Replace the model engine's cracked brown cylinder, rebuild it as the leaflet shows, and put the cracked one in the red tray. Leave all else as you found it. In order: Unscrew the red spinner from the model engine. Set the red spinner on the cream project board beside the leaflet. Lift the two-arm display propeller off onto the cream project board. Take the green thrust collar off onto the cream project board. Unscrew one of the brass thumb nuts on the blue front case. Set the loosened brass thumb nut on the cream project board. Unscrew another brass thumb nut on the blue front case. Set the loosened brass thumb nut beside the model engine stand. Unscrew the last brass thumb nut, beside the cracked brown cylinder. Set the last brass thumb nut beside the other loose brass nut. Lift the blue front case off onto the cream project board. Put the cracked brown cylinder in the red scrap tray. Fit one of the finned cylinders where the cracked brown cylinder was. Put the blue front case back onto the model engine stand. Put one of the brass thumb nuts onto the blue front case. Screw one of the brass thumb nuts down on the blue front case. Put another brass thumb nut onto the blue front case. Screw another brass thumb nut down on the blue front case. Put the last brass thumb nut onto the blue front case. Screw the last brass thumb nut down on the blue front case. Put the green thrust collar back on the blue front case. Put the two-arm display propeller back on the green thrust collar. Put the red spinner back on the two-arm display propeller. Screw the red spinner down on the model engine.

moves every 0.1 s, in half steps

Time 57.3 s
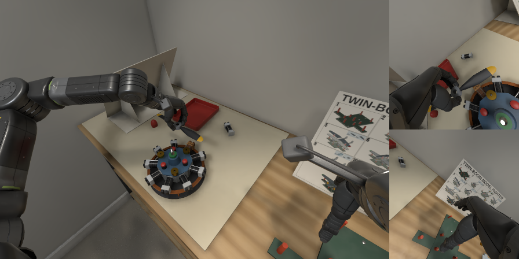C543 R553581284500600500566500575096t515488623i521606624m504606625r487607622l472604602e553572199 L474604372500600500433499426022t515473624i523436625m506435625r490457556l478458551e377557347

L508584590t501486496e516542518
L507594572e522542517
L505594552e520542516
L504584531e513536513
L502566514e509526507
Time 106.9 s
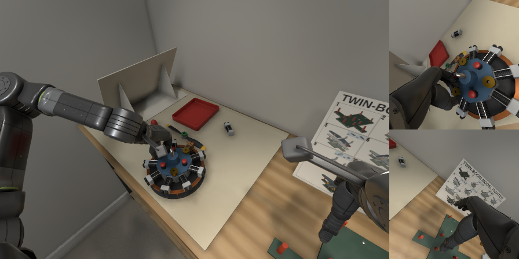C543 R552581284500600500566500575096t515488623i521606624m504606625r487607622l472604602e553572199 L458615347478597503446490417017t515470624i524438625m506437625r490459559l479460554e380551345

L499498502499416502500
L499498504499390502500e587478490
L496498505500378503500m500504498r500499498l500499499
L495498503502376501500t501488497i499505499m500505498l500499499e577488487
L493498502500376500500t502487497r500499499
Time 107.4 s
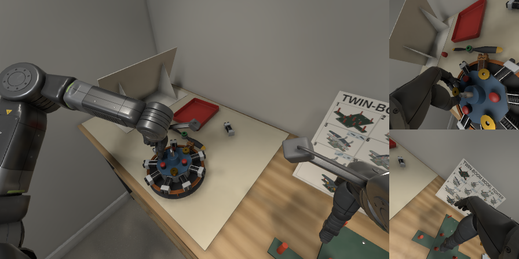C543 R553581284500600500567500575096t515488623i521606624m504606625r487607622l472604602e553572199 L458615347484597483533489406017t514470624i524438625m506437625r490458556l478459552e398546343

L493498502500376500500t502485496i499506498m500506497r500499499l500499499
L492498501500376500500t502487496e536512500
L492498501500380500500t502492498i499503499m500504499
L493498499500398500500t501497499i500501500m500501500
L493498499500430500500t500501500i500499500m500499500r500501500l500501501
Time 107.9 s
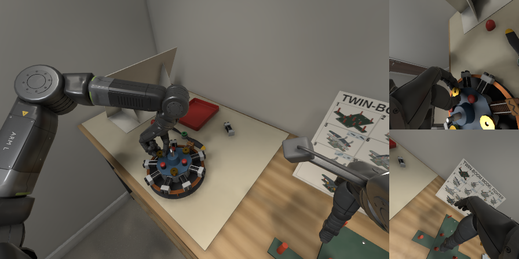C543 R553581284500600500567500575096t515488623i521606624m504606625r487607622l472604602e553572199 L458615347506597478597489480018t514470624i524437625m506436625r490457555l478458551e405549343

L496498499500484500500t500501500i500499500m500499500
L500498500500536500500t500501500i500498500m500498500e507494495
L503498500500582500500t501501500i500497500m500497500
L504498498500608500500t500503500i500496500m500496500
L502498497500622500500t500504500m500498500e480486497
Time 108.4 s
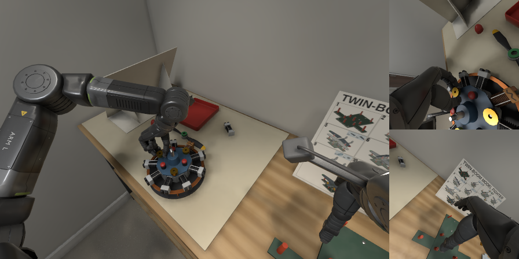C543 R553581284500600500567500575096t515488623i521606624m504606625r487607622l472604602e553572199 L458615348497597477584490448025t514473625i524434625m506433625r490458556l478459552e405548343

L502498497500624500500t500503500i500498500r500500501l501500501
L501498496500626500500t500501500r500501504l500500503
L501498496500624500500t501495500i499502500m500502500r500502510l501502508e434502509
L501498496501624498500t501493500i499504500m500505500r500501509
L501498493501620498500
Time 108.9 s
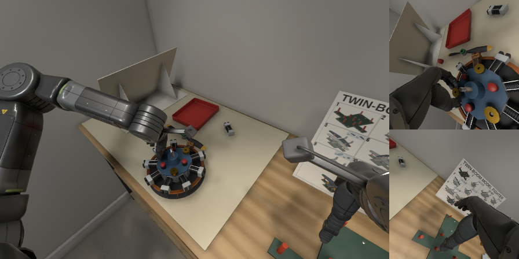C543 R553581284500600500566500575096t515488623i521606624m504606625r487607622l472604602e553572199 L458615347478597492492490401023t515472625i524434625m506434625r490460564l478461558e391547344

L498498493500600500500t500499500i500504500m500505500e423526511
L497498498500570500500i500504500m499500500
L497498500500516500500t499498499i500499500m500501500
L499498502498464499500t500491498i500501499m500502499r500500499l500500499
L499498502498418499500t501486496i499504498m500505498r500500497l501500497e566474491
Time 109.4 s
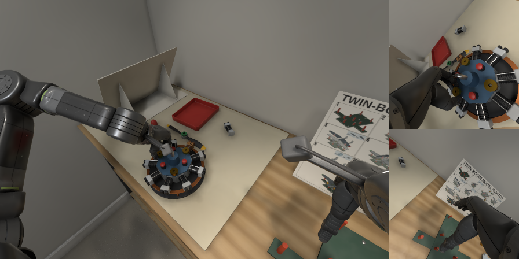C543 R552581284500600500566500575096t515488623i521606624m504606625r487607622l472604602e553572199 L458615347477597501455490411020t515471625i524436625m506437625r490460566l479461560e382550345

L500498503500390500500t502483495i499507498m500507497
L499496504502376501500r500500497l501499497
L496496505500374500500t503485496r500500497l501500497e578490488
L495494503500374500500t504485496l500500498
L495494503500374500500r500500497l500500498
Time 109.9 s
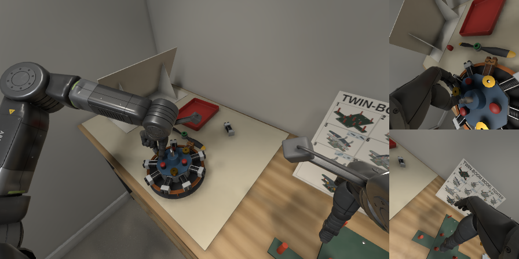C543 R553581284500600500566500575096t515488623i521606624m504606625r487607622l472604602e553572199 L458615347486597482542489410018t514470624i524437625m507438625r490460561l479461555e400546343

L493494502499372502500l500500498e537510499
L493494502499376502500r500500497l500499498e526498493
L493492502502398501500e514486488
L494494501502424501500e506490492
L494494501500458500500r499499499l500499499
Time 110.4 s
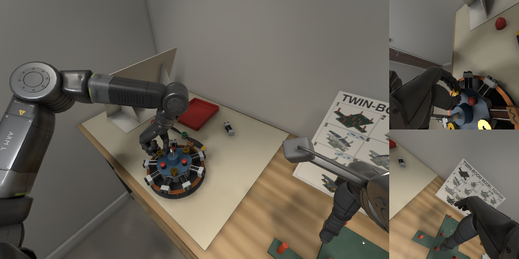C543 R553581284500600500567500575096t515488623i521606624m504606625r487607622l472604602e553572199 L458614347508597479599490490017t516469624i524437625m506439625r491460558l479460552e406546341

hold
L497496500500496500500t502487496i499506498m499504498l500499499
Lt502489497i499505499m499503499r500499499l500499499
Lt502488497i499506499m500504499
L497492500i499506498r500499499
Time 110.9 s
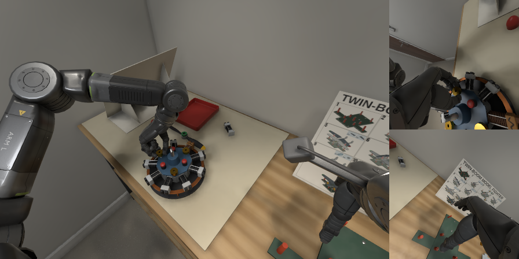C543 R553581284500600500567500575096t515488623i521606624m504606625r487607622l472604602e553572199 L458614347510597479599490498017t517469624i524436626m506438625r490458557l478458551e406546341

L497482500t500490497i499506498m500503499r500498499
L500474503500506500500
L508474509500514500500
L520478516500526500500
L535482527500540500500
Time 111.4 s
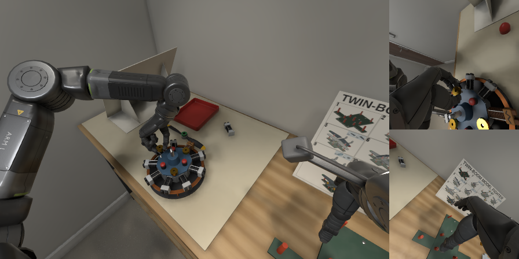C543 R553581284500600500566500575096t515488623i521606624m504606625r487607622l472604602e553572199 L460609349507597478599490489017t516469624i523436625m506438625r490457556l478458551e407545340

L546488536500552500500
L551494542500560500500
L554500545501564498500t500489497i499507498m500505498e550510488
L554502545501566498500t500487497i499508498e543510488
L554506545501566498500t501487496e539512490
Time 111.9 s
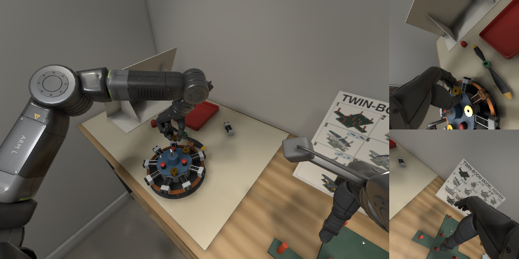C543 R553581284500600500566500575096t515488623i521606624m504606625r487607622l472604602e553572199 L472608360495597477580490441017t516469624i523436625m506438625r490457556l478458551e419547338

L554510545501566498500e533516493
L555512546501566498500i499509497
L555516543501566498500m500506497
L555518543501566498500
L552520544501566498500
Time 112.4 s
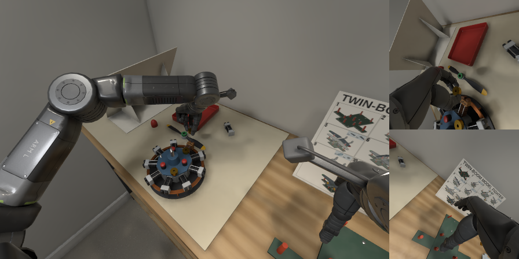C543 R553581284500600500567500575096t515488623i521606624m504606625r487607622l472604602e553572199 L486612372483597482536489407017t516469624i524436625m506439625r490457556l478458551e426552337

L552526544501566498500e515524504
L551530542500564497500e513526506
L549536541501562496500
L546544539502560497500
L538548533501550498500t500486496i499508498m500504499
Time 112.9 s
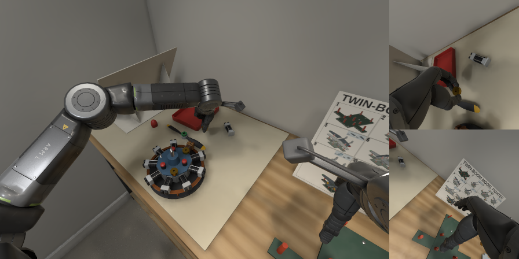C543 R553581284500600500567500575096t515488623i521606624m504606625r487607622l472604602e553572199 L499620383477597494482489402017t516469624i524436625m506439624r490457556l478458551e429560339

L527550524500536497500
L516546515500522497500
L507538508
L502528501501504498500t501492498i499506498m500504498
L498518499
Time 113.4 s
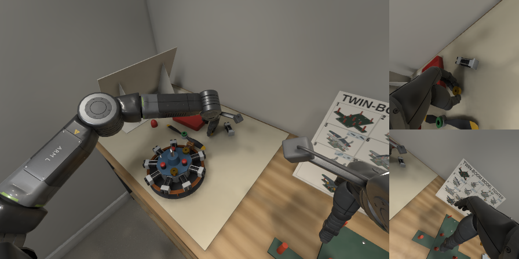C543 R553581284500600500566500575096t515488623i521606624m504606625r487607622l472604602e553572199 L503631387476597498464489407017t515469624i524436625m506438625r490457556l478458551e430567341

L497508498t500496499i499503499m500502499
L496502499t500499500i500500501m500500501
Lt499500500i500499500m500499500
Lt500501500i500498500m500498500
Lt500501499i500498499m500498499
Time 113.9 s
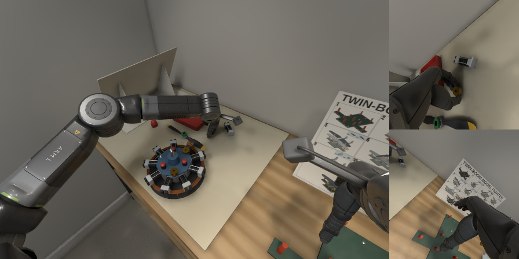C543 R553581284500600500567500575096t515488623i521606624m504606625r487607622l472604602e553572199 L503633387477597498464490407020t515471625i524435626m506437626r490457556l478458551e430568341

Lt500502500i500497500m500497500
L498498499t500508500i500492500m500491500r500502504l500501503
Lt500509500m500491500
Li500494500r500502507l501502506
Li500496500r500500504l500501503
